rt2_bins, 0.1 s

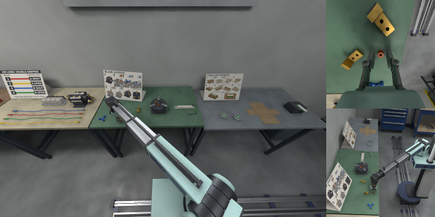R 652 560 21, 0 0 -100, -100 0 0, 30. Base. Head -1 47. Camera 35 169 821, 68 -1 -73, -2 -100 0

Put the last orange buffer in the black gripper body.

0 128 128 128 128 128 128 228 128 128 128 128 128
